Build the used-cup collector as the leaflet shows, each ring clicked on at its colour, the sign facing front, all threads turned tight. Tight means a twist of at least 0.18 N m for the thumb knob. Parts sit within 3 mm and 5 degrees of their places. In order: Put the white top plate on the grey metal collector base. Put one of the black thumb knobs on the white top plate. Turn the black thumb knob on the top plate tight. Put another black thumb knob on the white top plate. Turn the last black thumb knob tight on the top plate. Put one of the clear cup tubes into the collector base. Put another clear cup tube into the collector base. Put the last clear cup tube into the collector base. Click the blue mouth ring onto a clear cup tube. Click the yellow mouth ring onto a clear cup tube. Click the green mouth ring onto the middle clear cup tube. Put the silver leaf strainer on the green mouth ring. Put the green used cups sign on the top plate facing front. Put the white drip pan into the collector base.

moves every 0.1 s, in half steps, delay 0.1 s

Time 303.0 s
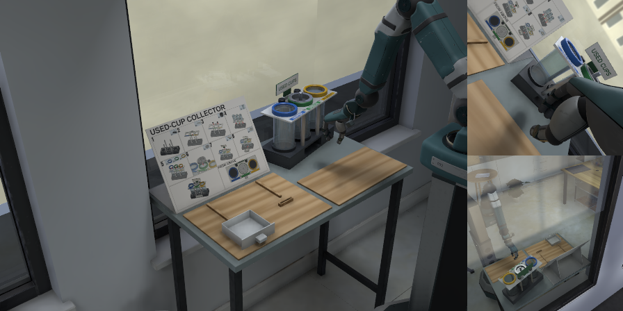C530 R576735674507599513426496567026t515527625i521567625m504567626e613602622

B568500500
B571500499
B572500499
B573500500
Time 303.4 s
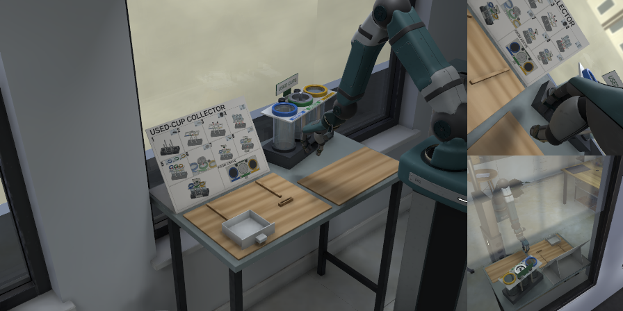C530 R557735656507599513426496568026t515527625i521567625m504567626e596602606

B572500500
B572500500
B571500500
B569500500
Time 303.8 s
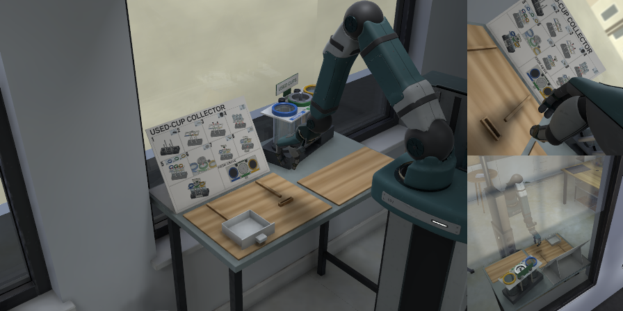C530 R531735631507599513426496568026t515527625i521567625m504567626e568602579

B567500500
B564500500
B562500500
B558500500
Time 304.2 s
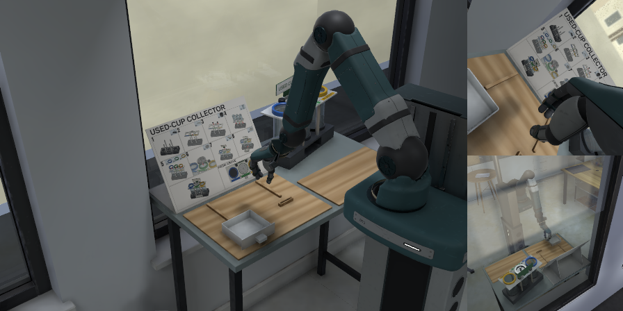C530 R512735614507599513426496568026t515527625i521567625m504567626e552602564

B553500500
B549500500
B544500500
B539500500
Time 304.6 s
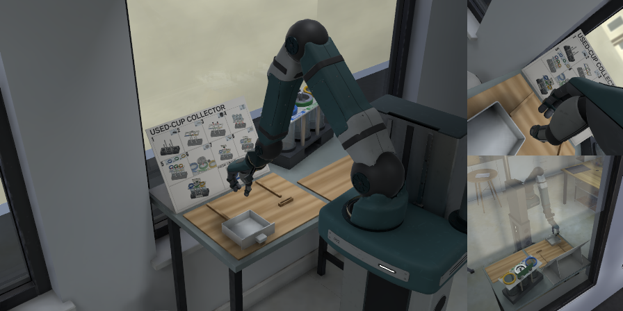C530 R495735597507599513426497568026t515527625i521567625m504567626e534602548

B533500500
B527500500
B521500500
B514500500
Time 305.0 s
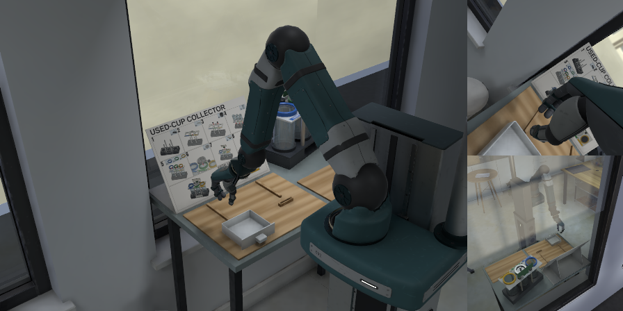C530 R483735586507599513426497568026t515527625i521567625m504567626e522602536

B508500500
hold
hold
hold
